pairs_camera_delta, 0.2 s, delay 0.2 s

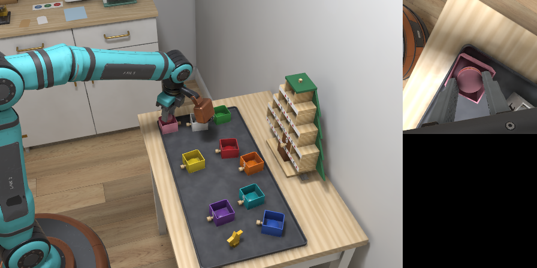R -118 -68 1522, -17 65 74, 52 -58 63, 34. Camera 1050, -1 -73 -68

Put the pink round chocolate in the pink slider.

position x=-1 y=+4 z=+3 rotation rx=+0.2 ry=+0.0 rz=+0.0 grip=-3
